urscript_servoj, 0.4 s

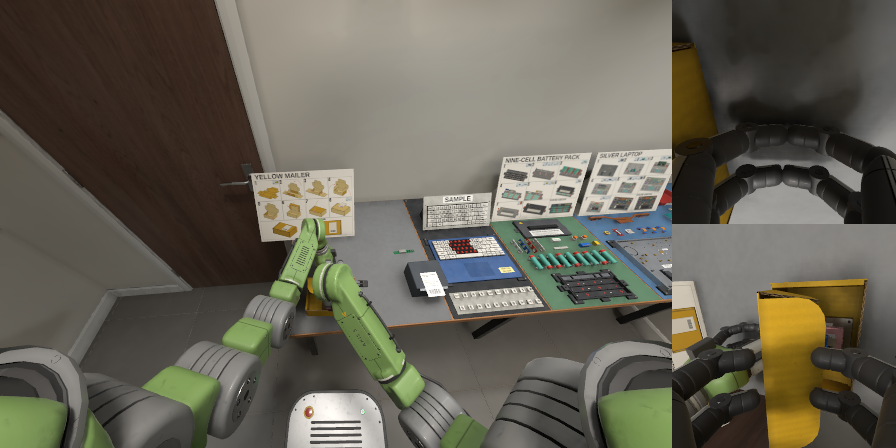R joints -38 -27 53 89 125 116 -4, 446 1 144, 44 0 -90, -90 1 -44, 41, tips 19 -28 130, 18 28 131, -18 28 131, -18 -28 130. L joints -14 26 12 51 158 107 -21, 567 18 7, -4 -21 -98, 100 -2 -4, 0, tips 18 8 130, 18 -5 130, -18 -7 130, -18 6 130. Torso joints 788. Base. Camera 112 0 813, 66 -1 -75, -1 -100 0
servoj([-0.6694, -0.4664, 0.9286, 1.5565, 2.1844, 2.0201, -0.0667]) # right
rq_move(173) # right
set_thumb([0.019, -0.028, 0.130]) # right
set_index([0.018, 0.028, 0.131]) # right
set_middle([-0.018, 0.028, 0.131]) # right
set_ring([-0.018, -0.028, 0.130]) # right
servoj([-0.2521, 0.4545, 0.2144, 0.8883, 2.7565, 1.8712, -0.3631]) # left
rq_move(255) # left
set_thumb([0.018, 0.008, 0.130]) # left
set_index([0.018, -0.005, 0.130]) # left
set_middle([-0.018, -0.007, 0.130]) # left
set_ring([-0.018, 0.006, 0.130]) # left
set_torso([0.788])
set_base([0.000, 0.000, 0.0000])

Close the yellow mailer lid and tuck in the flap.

servoj([-0.6008, -0.4079, 0.9894, 1.3598, 2.2439, 2.1720, -0.1838]) # right
rq_move(171) # right
set_index([0.018, 0.029, 0.131]) # right
set_middle([-0.018, 0.029, 0.131]) # right
servoj([-0.2580, 0.4725, 0.1769, 0.9101, 2.7569, 1.8712, -0.3575]) # left
set_thumb([0.018, 0.007, 0.130]) # left
set_index([0.018, -0.002, 0.128]) # left
set_middle([-0.018, -0.004, 0.129]) # left
set_ring([-0.018, 0.003, 0.129]) # left
set_base([0.000, 0.000, 0.0001])
